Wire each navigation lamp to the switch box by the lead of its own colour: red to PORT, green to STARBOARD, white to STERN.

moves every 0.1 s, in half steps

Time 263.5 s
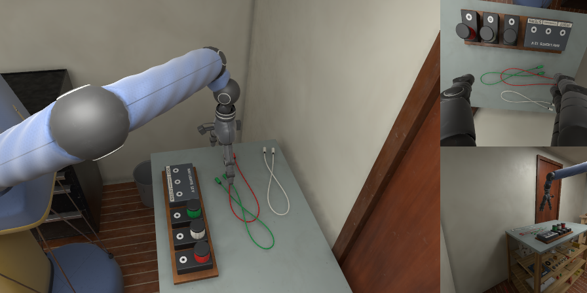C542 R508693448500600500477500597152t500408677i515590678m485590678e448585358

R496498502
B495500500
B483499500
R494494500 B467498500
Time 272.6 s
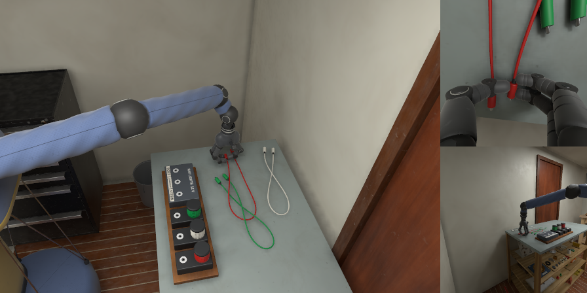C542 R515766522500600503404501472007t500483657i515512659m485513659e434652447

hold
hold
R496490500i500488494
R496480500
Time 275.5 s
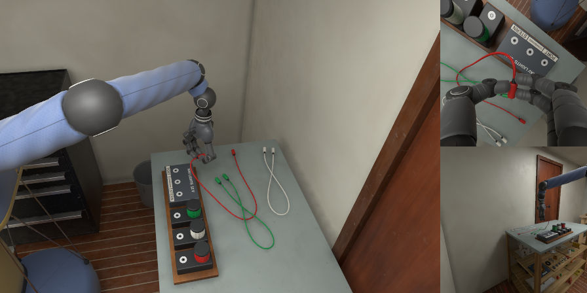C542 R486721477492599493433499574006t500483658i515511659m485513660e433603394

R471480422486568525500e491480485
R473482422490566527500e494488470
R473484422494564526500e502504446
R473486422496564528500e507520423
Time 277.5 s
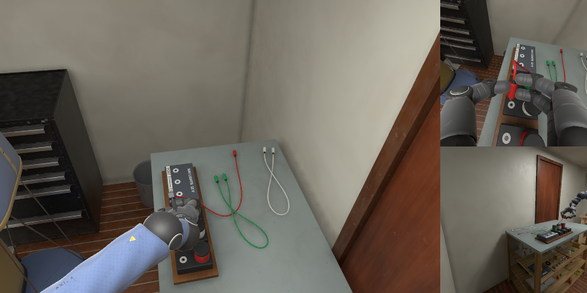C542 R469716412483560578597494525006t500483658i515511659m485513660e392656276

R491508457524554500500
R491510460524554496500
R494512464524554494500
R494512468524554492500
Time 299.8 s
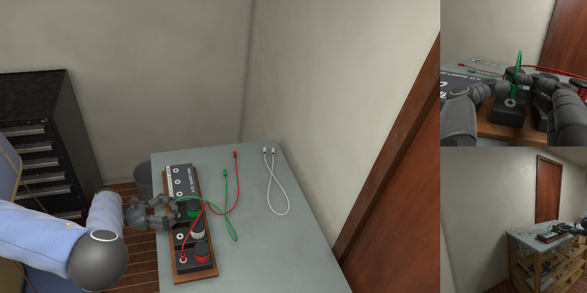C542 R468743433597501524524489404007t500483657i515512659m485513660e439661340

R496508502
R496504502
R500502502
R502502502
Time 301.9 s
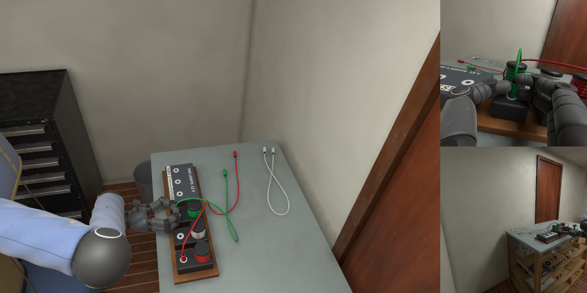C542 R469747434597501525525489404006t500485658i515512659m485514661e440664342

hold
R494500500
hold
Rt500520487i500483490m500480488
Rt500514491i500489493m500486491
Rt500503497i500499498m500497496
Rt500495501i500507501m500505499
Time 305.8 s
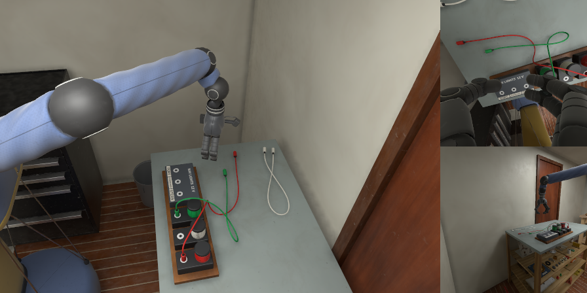C542 R500706473496600501475500403042t500467658i515532660m485532660e432599387

R543550569500578498500e522550583
R536558566500578496500
R530570560500578496500
R526578556500578498500
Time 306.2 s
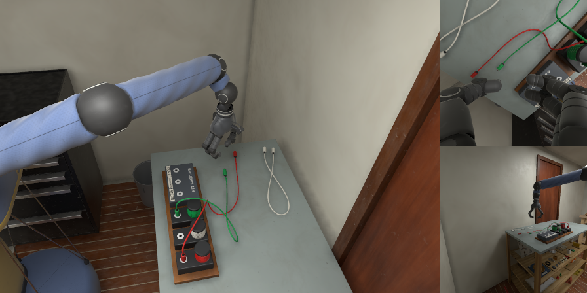C542 R509719486497600502427500432042t500467659i515532660m485532660e436611402

R521584549500576498500
R513590545500570498500e517574549
R509592538500560498500e511564543
R504588530500542496500
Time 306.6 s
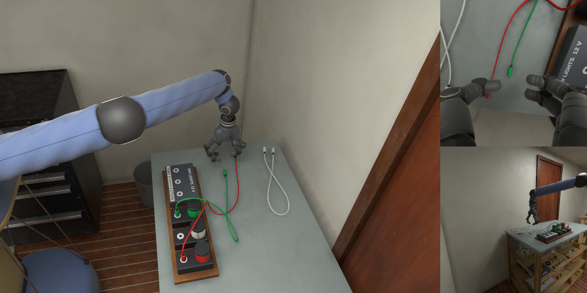C542 R512738495498600503404499473042t500467659i515532660m485532660e440626413

R501580518500522496500
R499564510500508498500
R498548506
R498530504
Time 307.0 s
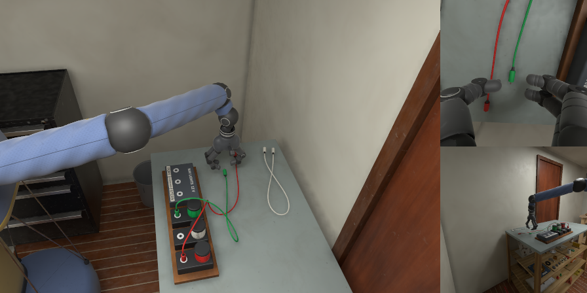C542 R513751497499600502402500480042t500467659i515532660m485532660e442636416

hold
R496500500
hold
hold
hold
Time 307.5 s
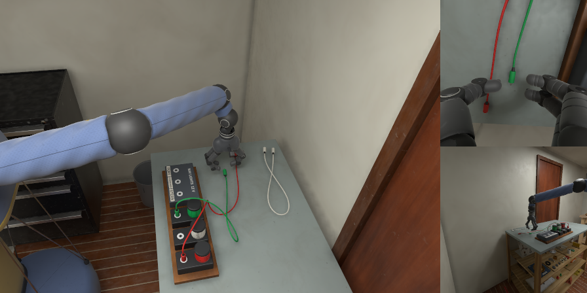C542 R513752498500600503402500479042t500467659i515532660m485532660e442638415

hold
hold
R496498500
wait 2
R500512498t500504500i500497500m500498500
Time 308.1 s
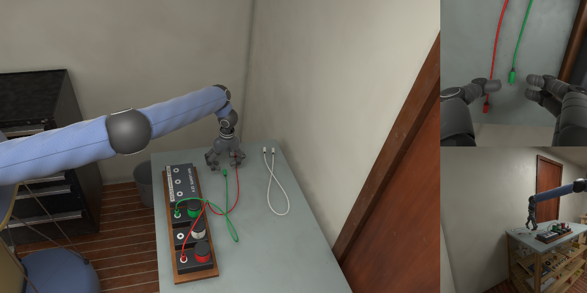C542 R513753497500600503402500479042t500467658i515532660m485532660e442638415

R502526496500502500500t500507500i500495500m500495500
R502540498t500506500i500495500
R500544500i500495500m500495500
R498542500t500502500i500496500m500496500
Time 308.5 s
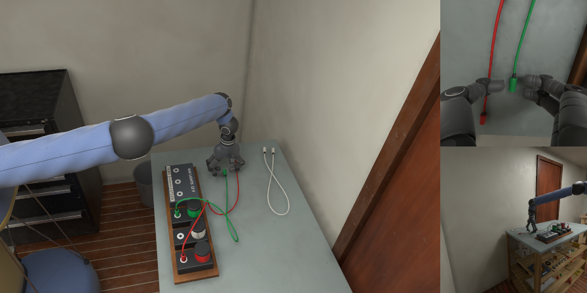C542 R514762497499600503402500480030t500473659i515526660m485526660e443643416

R498536500
R498526500t500499499i500498499
R496516500t500505497i500494497m500495498
R496508500t500500499i500498500m500499500
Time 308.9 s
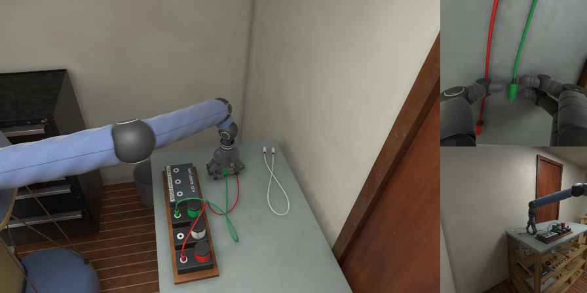C542 R514767497499600503402500480024t500476657i515521658m485522659e443647416

R498506500t500504499i500496500m500496499
Rt500507498i500494499m500494498
Rt500506498i500495499
Rt500503500i500497500m500497500
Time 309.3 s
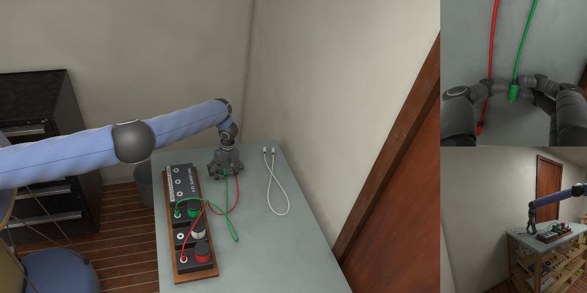C542 R514767497500600503402500480014t500480655i515517657m485517657e443647416

Ri500499501
Rt500504500i500497501m500498501
R498498498t500510496i500492498m500492497
R500498496500498500500t500513494i500490496m500489496
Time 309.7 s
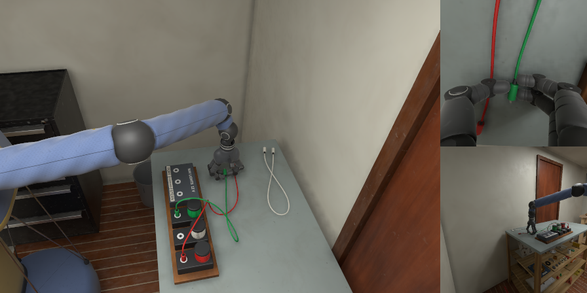C542 R514767496500600503402500480008t500483655i515513657m485515658e443647416

Rt500512495i500490497m500489496
R498500500t500512495i500490497
R496500500m500489496
Rt500513494i500489496m500488495
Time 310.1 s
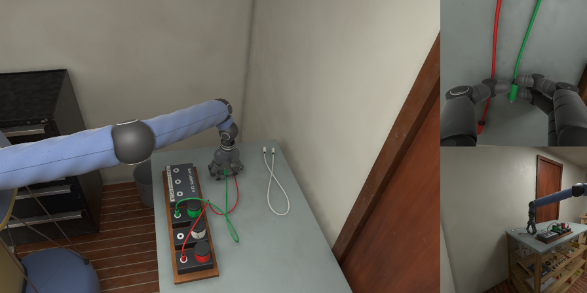C542 R514767496500600503402500479007t500484656i515512658m485515659e444647416

hold
hold
R496494500
R496484500
R498466502
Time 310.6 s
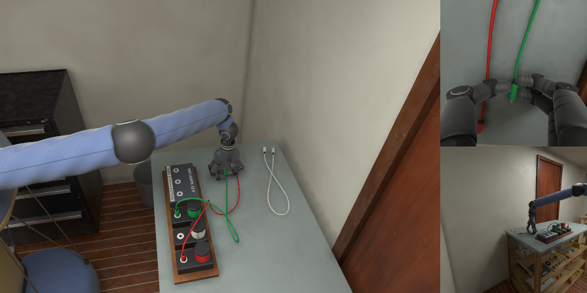C542 R514766496500600503402500479007t500485657i515512659m485515659e444646415

R498452502t500514493i500488494m500486494
R496452500
R496462500
R498476500
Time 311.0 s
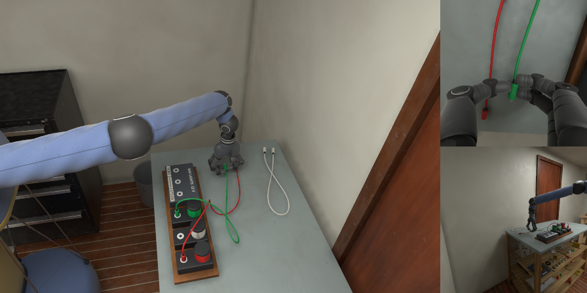C542 R514758496500600503402500479006t500485657i515512659m485515660e443641414

R498488502
hold
hold
R498496500
hold
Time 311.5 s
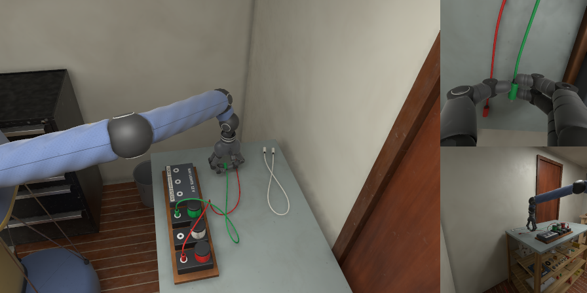C542 R514756496500600503402500479006t500485657i515512659m485515660e443640414

R498494500
R496480500
R496460500e494480506
R498440500e492470507
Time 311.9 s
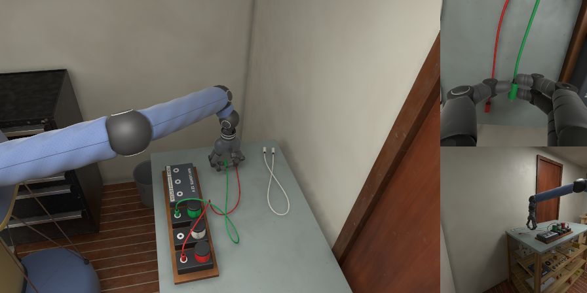C542 R514750496500600503402501479006t500485657i515512659m485515660e442637414

R498424498500498500500e490464507
R494408494500492500500e488452505
R489394493500482500500
R481386489496466500500
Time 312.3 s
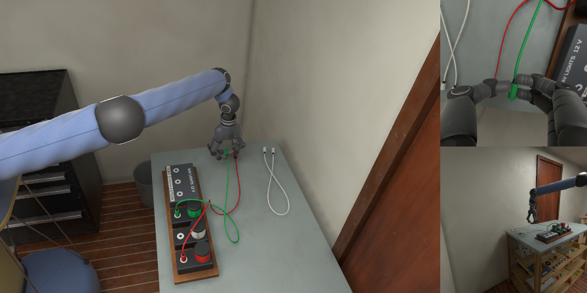C542 R513731494500600503405501470006t500485657i515512659m485515660e440625412

R475392486492450499500
R467404486483442493500
R461418485475442486500
R455436485470446478500
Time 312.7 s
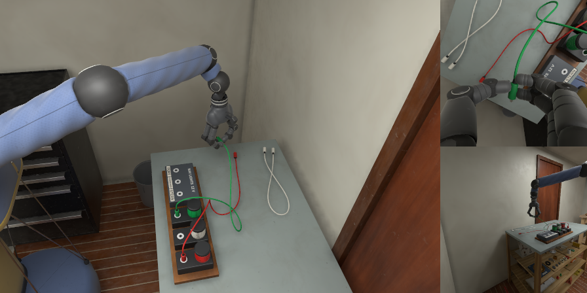C542 R506712491509599491425501434006t500485657i515512659m485515660e432606413

R451448483468450472500
R451460481470452468500e453420513
R449466481472454466500
R445474482476456466500
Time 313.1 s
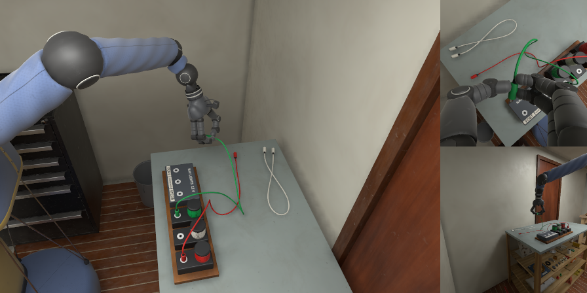C542 R497704486538590479452500412006t500485657i515512659m485515660e422587413

R443482480480456465500
R443490480481456463500
R443496480485456461500
R445504480489456463500
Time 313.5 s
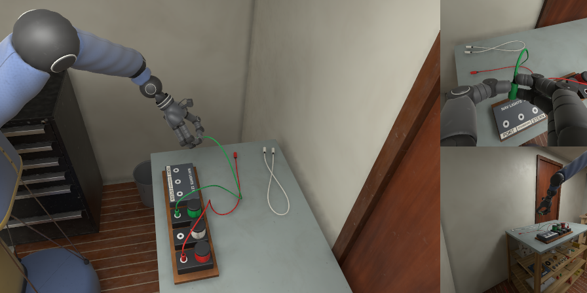C542 R486702482567573486483497402006t500485657i515512659m485515660e413575409

R445510480491456462500e508500467
R449514481495458460500e520518471
R455522481497460460500
R457528483501460462500
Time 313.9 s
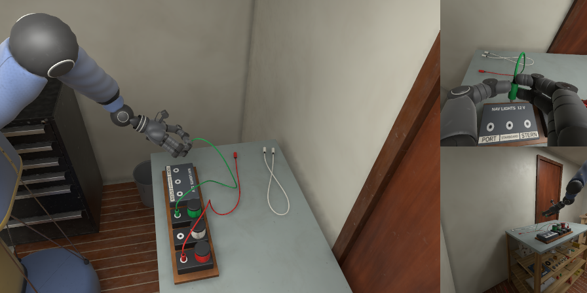C542 R477706478586551508513495401006t500485657i515512659m485515660e414575405

R457530485503460462500
R461536485507460461500
R465538488510464463500
R466538504508472475500e575606479
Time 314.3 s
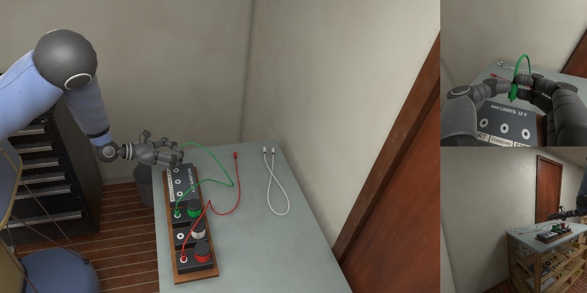C542 R468713476590527535538493408006t500485657i515512659m485515660e421585409

R473530520505484488500e596638407
R489518511506494494500e593656363
R500506494503498492500e576664353
R505498482503500490500e551642370
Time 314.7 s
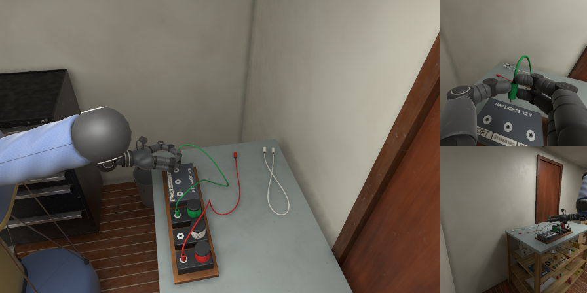C542 R468716476589522540542493410006t500485657i515512659m485515660e438615385

R501500486503498490500e524580432
R494506496503496490500e507526487
R488508503503496492500
R488510501504496494500e500494524
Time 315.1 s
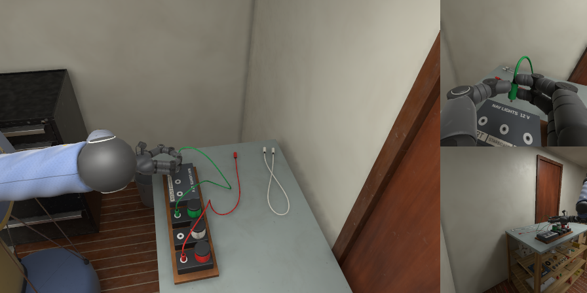C542 R468717475589516542544493410006t500485657i515512659m485515660e442627375

R490508501503496492500e500492526
R492508499501496492500e500492526
R490508501502496494500e500492528
R488508501502496494500e500494528
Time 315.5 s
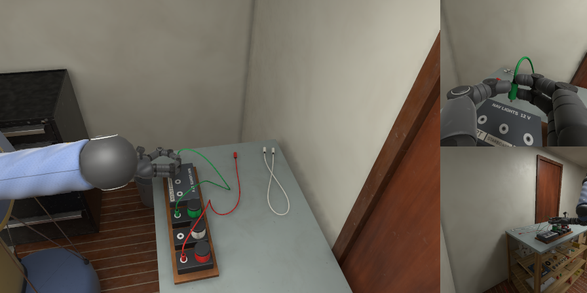C542 R467719474588511546546492412006t500485657i515512659m485515660e442627377

R490512501504496494500e502498530
R488540501505494490500e510532535
R484572503507494485500e520578533
R490584503505496488500e520588533
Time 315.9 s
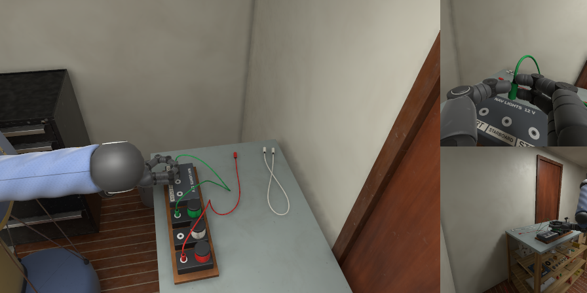C542 R465727474587503549549492413006t500485657i515512659m485515660e444635381

R498570502e511566537
R500550506e507536538
R500532506e504520530
R500516504e501510520
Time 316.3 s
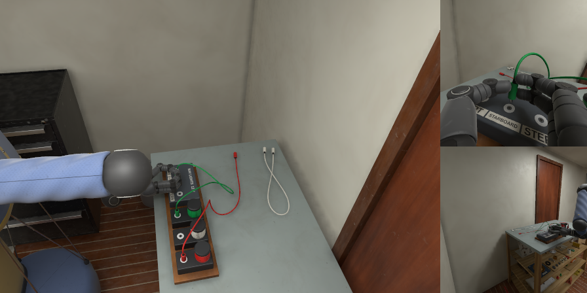C542 R466740475587500549549492413006t500485657i515512659m485515660e446646387

R498506502e501502512
Re499498510
hold
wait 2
R496504502
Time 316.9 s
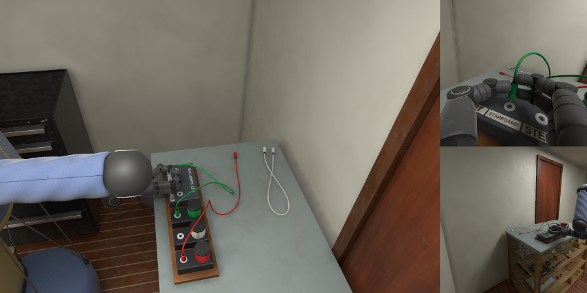C542 R466740475587500550549492413006t500485657i515512659m485515660e446647387

R496510502
R496512502
R496510502
R494508502
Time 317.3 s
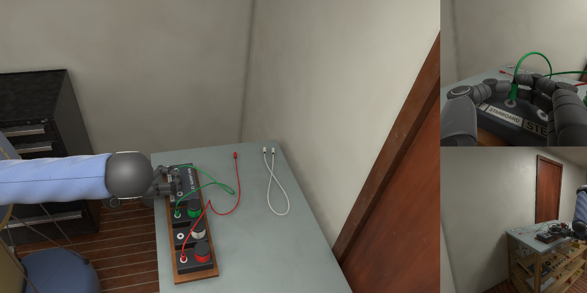C542 R466743475587500549549492413006t500485657i515512659m485515660e447649388

R496506502
R498504504
R500502504
R500502502
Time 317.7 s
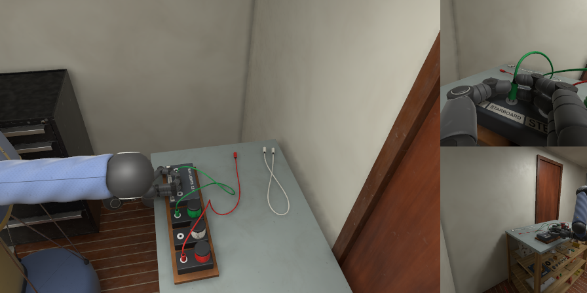C542 R466745476587500550549492413006t500485657i515512659m485515660e447650389

R498502502
hold
R498504500
hold
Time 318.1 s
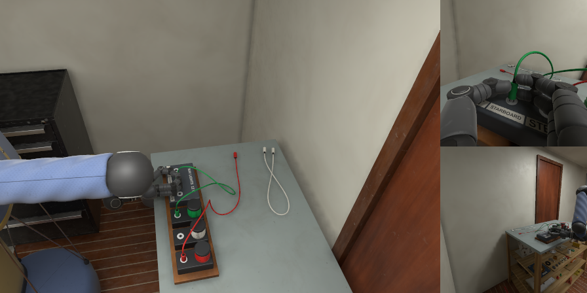C542 R466745476587500550549492413006t500485657i515512659m485515660e447650389

hold
R496500500
R496496500
R498494500
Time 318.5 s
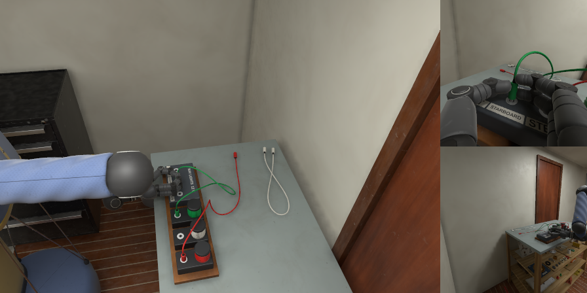C542 R466745476587501550549492413006t500485658i515512659m485515661e447650389

R498492500
R498492502502500500500
R500496502502500502500
R500500502502500502500
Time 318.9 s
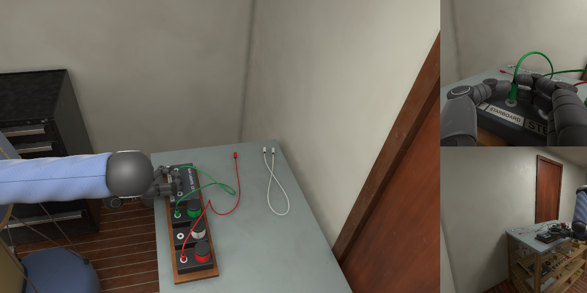C542 R466744476587501550549493413006t500485658i515512659m485515661e447649389

R498502502
R496504502
R496506502
R496506502
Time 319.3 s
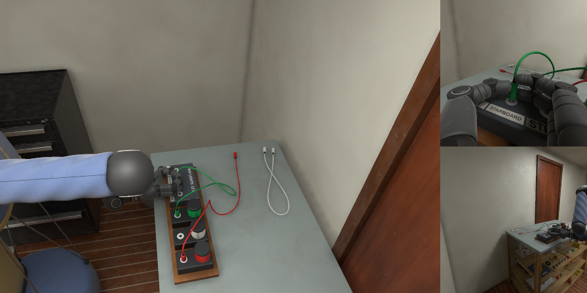C542 R466745476587501550549494413006t500485658i515512659m485515661e447650390

R496506500t500515491i500488493m500485492
hold
hold
R496510500t500519488i500484491m500481489
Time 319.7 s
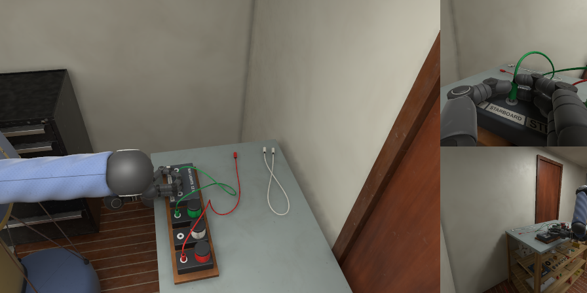C542 R467745476587501550550494413006t500485658i515512659m485515661e447650390

R496514500t500520487i500483490m500480488e501510512
R496514500e503508512
R494514498m500479488e501508512
R494518498e501512512
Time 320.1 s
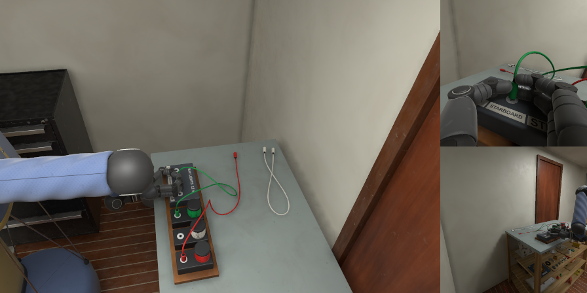C542 R467746476587501550549494413005t500486657i515512659m485515661e447650392

R496520498
R496520498
hold
R496514498
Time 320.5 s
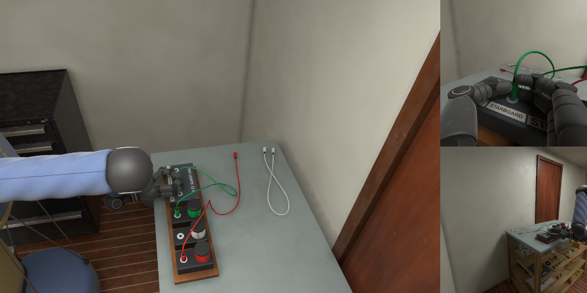C542 R467746476587501550550494413005t500486657i515512659m485515662e447650392

R496510498
R496508498
hold
hold
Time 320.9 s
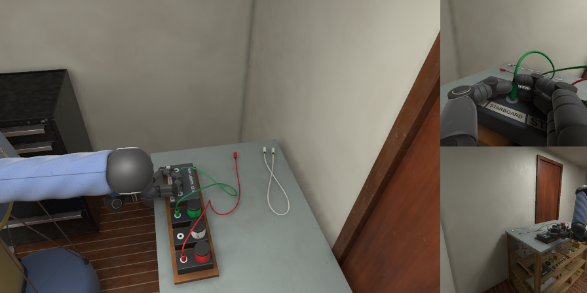C542 R467746476587501550549494413005t500486657i515512659m485515662e447650392

R496512498
R496516500
R496520498
R496524498
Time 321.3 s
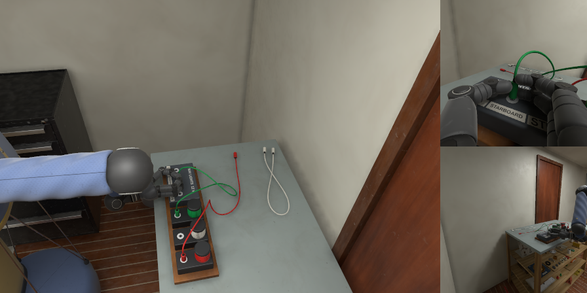C542 R467746476587501550549494413005t500486657i515512659m485515662e447650392

R496526498
R496526498
hold
hold
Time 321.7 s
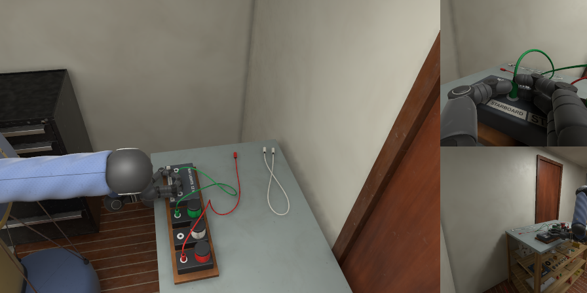C542 R466747476587500550550494413005t500486657i515511659m485515662e447651392

R500516500
R500508500
R498506500
hold
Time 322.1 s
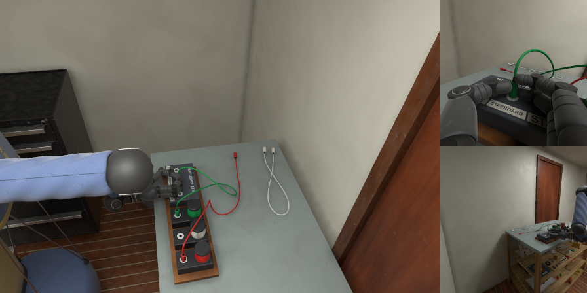C542 R466747476587501550550494413005t500486657i515511659m485515662e447651392

hold
Rt500518489i500485492m500481488
Rt500509495i500494497m500490493
Rt500498500i500504500m500500497
Rt500494501i500508501m500504498
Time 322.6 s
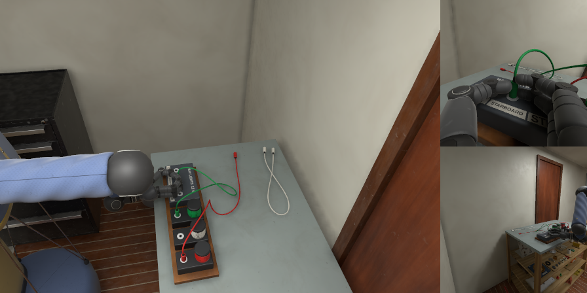C542 R466747476587501550549494413007t500485657i515512659m485516662e447651391

Rt500493502i500509502
Rt500494502i500507502m500503499
Rt500497501i500503501m500503499
Rt500500499i500499500
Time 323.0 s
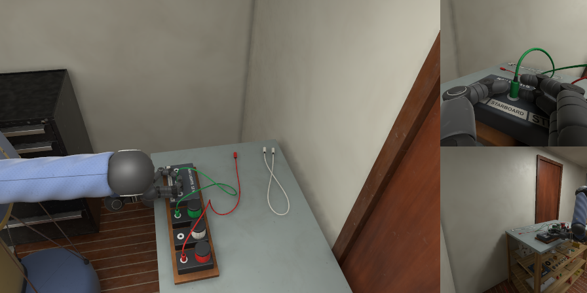C542 R466748476587501549549493413019t500478659i515521660m485519660e447651392

R496500498t500501500i500499500
R496492498500500498500t500501500m500502500
R496490500t500505500i500495500m500501501
Rt500505500m500501501
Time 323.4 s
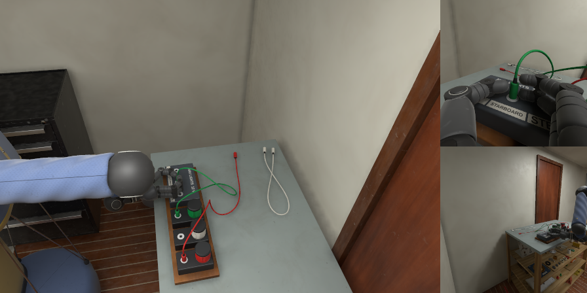C542 R466747476587501549549492413017t500480659i515519660m485520659e447651391

R496494502500500500500i500495500
Rt500504500i500495500
Rt500499500i500499500m500499500
Rt500507495i500493496m500492497
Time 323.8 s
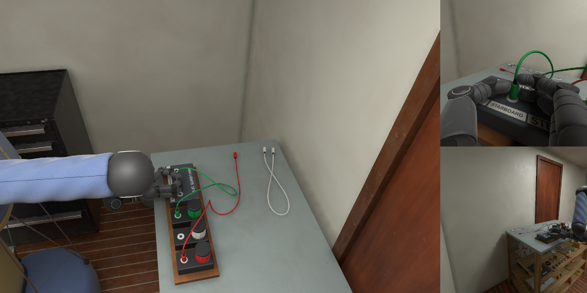C542 R466746476587501549549493413012t500483659i515515661m485520660e447651390

Rt500515490i500486492m500486493
Rt500521486i500482489m500482491
hold
Ri500483490
Ri500482490
Rm500484492
Rt500519487
R498500500
